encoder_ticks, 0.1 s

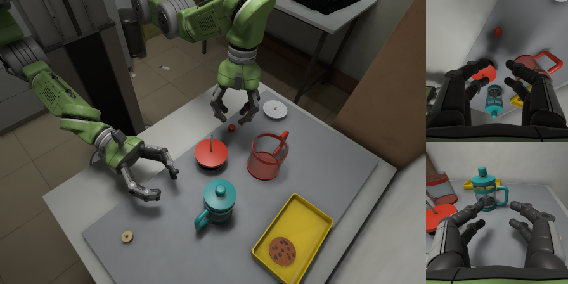R joints 0 -61 84 72 39 -26 64, 580 -149 85, 95 20 -24, 20 -98 0, 45, tips 18 -31 147, 18 31 146, -18 31 146, -18 -32 146. L joints -10 14 75 35 80 -163 -57, 579 83 141, 9 -12 -99, 81 59 1, 29, tips 18 22 147, 18 -22 147, -18 -22 146, -18 22 146. Torso joints 690. Base. Camera 825 -265 600, -39 44 -81, 71 70 4
2053,1351,3009,2867,2491,1751,2772,45,18,-31,147,18,31,146,-18,31,146,-18,-32,146,1932,2207,2906,2448,2954,195,1396,29,18,22,147,18,-22,147,-18,-22,146,-18,22,146,690,0,0,2048

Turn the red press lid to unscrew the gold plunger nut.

2053,1350,3007,2870,2494,1750,2769,46,18,-31,147,18,31,146,-18,32,146,-18,-32,146,1872,2346,2893,2264,2925,166,1288,29,18,22,146,18,-22,147,-18,-22,146,-18,23,147,690,0,0,2048
